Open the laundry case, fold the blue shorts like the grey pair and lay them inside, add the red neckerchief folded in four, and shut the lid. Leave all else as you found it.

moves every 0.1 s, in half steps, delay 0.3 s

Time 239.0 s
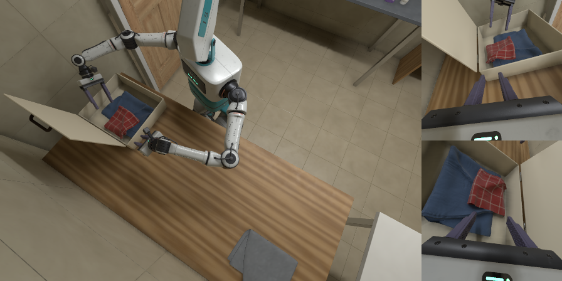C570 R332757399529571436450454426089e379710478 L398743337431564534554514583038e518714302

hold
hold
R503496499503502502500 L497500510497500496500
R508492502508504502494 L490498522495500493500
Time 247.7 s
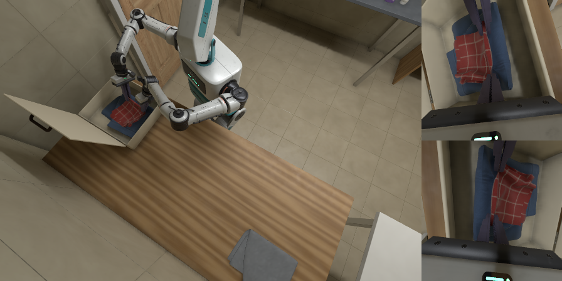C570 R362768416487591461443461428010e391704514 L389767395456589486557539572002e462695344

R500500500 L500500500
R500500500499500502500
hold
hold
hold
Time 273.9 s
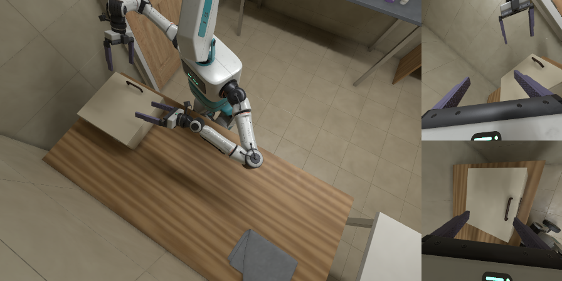C570 R377704428474587457545550574128e398686520 L418699361405500532525561575128e545716302

done
